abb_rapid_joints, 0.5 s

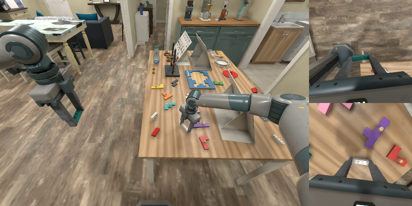R joints 74 37 -100 94 -105 72 -59, 603 -206 18, 0 0 -100, -86 -51 0, 63. L joints 105 62 -88 132 -74 97 -14, 432 300 347, 0 0 -100, 100 8 0, 63. Torso joints 763. Base. Head 0 45. Camera 137 1 711, 71 0 -71, 0 -100 0
T_ROB_R: MoveAbsJ [74.1,36.5,-100.3,94.1,-105.2,71.6,-59.4], vmax, fine, tool0;
T_ROB_R: g_MoveTo 62.5;
T_ROB_L: MoveAbsJ [105.3,62.3,-87.9,132.4,-74.3,96.7,-14.4], vmax, fine, tool0;
T_ROB_L: g_MoveTo 62.5;
Set_torso [763.4];
Set_base [0.0,0.0,0.0];
Set_head [0.1,44.8];

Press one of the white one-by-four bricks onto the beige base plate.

T_ROB_R: MoveAbsJ [80.4,39.3,-97.5,100.9,-100.5,78.1,-56.4], vmax, fine, tool0;
T_ROB_R: g_MoveTo 52.4;
T_ROB_L: g_MoveTo 52.4;
